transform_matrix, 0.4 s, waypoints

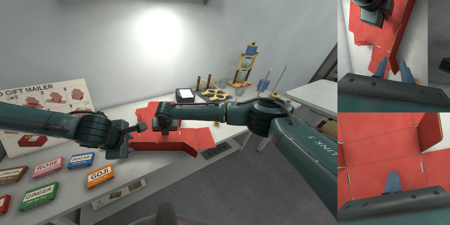R 559 9 18, 39 1 -92, 3 -100 0, 0. L 416 137 109, 52 -9 -85, -85 -8 -52, 35. Base. Camera 115 -2 476, 80 -1 -60, -2 -100 0
right matrix: 0.921 0.029 0.389 0.559 0.027 -1.000 0.011 0.009 0.390 0.001 -0.921 0.018; gripper: 0.000
left matrix: 0.022 -0.853 0.522 0.416 -0.993 -0.079 -0.087 0.137 0.115 -0.517 -0.848 0.109; gripper: 0.035
base: 0.000 0.000 0.000

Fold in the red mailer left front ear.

right matrix: 0.925 0.029 0.378 0.558 0.030 -1.000 0.006 0.007 0.378 0.006 -0.926 0.008
left matrix: 0.007 -0.916 0.400 0.374 -0.981 -0.083 -0.173 0.179 0.192 -0.391 -0.900 0.062; gripper: 0.030
